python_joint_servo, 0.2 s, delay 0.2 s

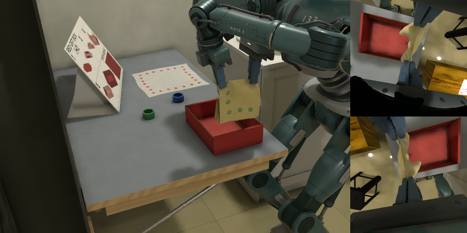R joints 106 -5 -81 90 -78 99 -82, 344 111 1001, 8 -2 -100, -3 -100 2, 2. L joints 108 27 -91 86 117 -104 -120, 442 106 1008, -22 -1 -98, 3 100 -1, 3. Torso joints 301. Base. Camera 919 1026 1488, -30 -82 -49, -92 37 -7
right.servo_j([1.855, -0.090, -1.413, 1.563, -1.368, 1.728, -1.430])
right.gripper.move(0.002)
left.servo_j([1.883, 0.474, -1.587, 1.498, 2.039, -1.819, -2.094])
left.gripper.move(0.003)
torso.move(0.301)
base.move(0.000, 0.000, 0.000)

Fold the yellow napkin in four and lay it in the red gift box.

right.servo_j([1.890, -0.208, -1.450, 1.390, -1.334, 1.726, -1.489])
right.gripper.move(0.004)
left.servo_j([1.923, 0.553, -1.584, 1.498, 2.077, -1.859, -2.156])
left.gripper.move(0.004)
torso.move(0.299)
